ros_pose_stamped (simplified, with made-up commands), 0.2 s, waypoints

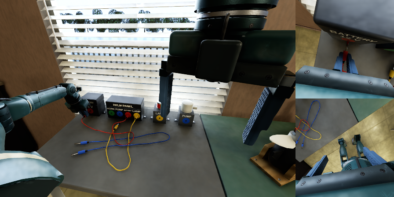R 284 49 370, 0 0 -100, 0 -100 0, 110. L 461 680 47, 32 11 -94, 34 -94 0, 13. Base. Camera 108 45 490, 77 44 -47, 50 -87 0
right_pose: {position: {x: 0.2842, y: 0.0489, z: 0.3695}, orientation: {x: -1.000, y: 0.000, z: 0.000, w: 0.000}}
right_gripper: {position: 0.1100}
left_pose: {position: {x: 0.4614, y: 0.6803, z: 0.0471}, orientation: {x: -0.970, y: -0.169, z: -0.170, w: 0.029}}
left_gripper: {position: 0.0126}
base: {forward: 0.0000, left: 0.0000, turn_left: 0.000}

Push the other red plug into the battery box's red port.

left_pose: {position: {x: 0.4676, y: 0.6815, z: 0.0471}, orientation: {x: -0.970, y: -0.169, z: -0.170, w: 0.030}}
left_gripper: {position: 0.0000}
